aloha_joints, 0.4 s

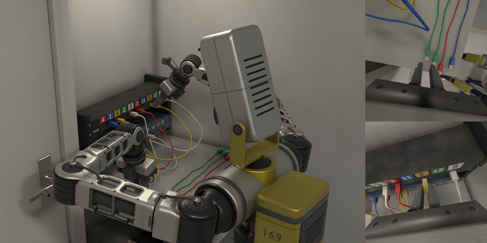R joints 96 49 -70 72 76 -75 15, 641 -335 211, 64 8 -76, 12 -99 0, 13. L joints 98 22 -91 99 99 -77 -7, 423 -11 69, 3 -24 -97, -99 -11 -1, 18. Torso joints 322. Base. Camera -525 983 832, 58 -73 -37, -78 -63 0
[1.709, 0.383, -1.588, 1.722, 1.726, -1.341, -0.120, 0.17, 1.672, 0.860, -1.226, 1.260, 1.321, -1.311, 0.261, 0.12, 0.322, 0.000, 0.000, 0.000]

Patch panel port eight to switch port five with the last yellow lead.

[1.709, 0.382, -1.588, 1.720, 1.726, -1.341, -0.122, 0.17, 1.669, 0.823, -1.226, 1.203, 1.309, -1.290, 0.238, 0.00, 0.322, 0.000, 0.000, 0.000]
